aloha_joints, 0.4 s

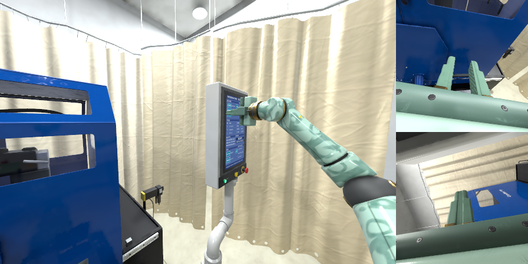R joints 120 77 -72 88 -118 55 -90, 519 -516 980, 100 0 1, 1 1 -100, 0. L joints 72 48 -48 125 63 -100 87, 543 219 737, 94 -5 -33, -5 -100 1, 26. Torso joints 519. Base. Head -34 5. Camera 98 -53 941, 82 -56 -8, -56 -83 0
[1.260, 0.845, -0.843, 2.180, 1.095, -1.754, 1.525, 0.23, 2.090, 1.345, -1.263, 1.540, -2.063, 0.952, -1.566, 0.00, 0.519, 0.000, 0.000, 0.000, -0.599, 0.079]

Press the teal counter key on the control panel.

[1.258, 0.850, -0.840, 2.179, 1.093, -1.747, 1.521, 0.23, 2.091, 1.342, -1.263, 1.543, -2.069, 0.954, -1.561, 0.00, 0.519, 0.021, -0.096, 0.002, -0.599, 0.079]
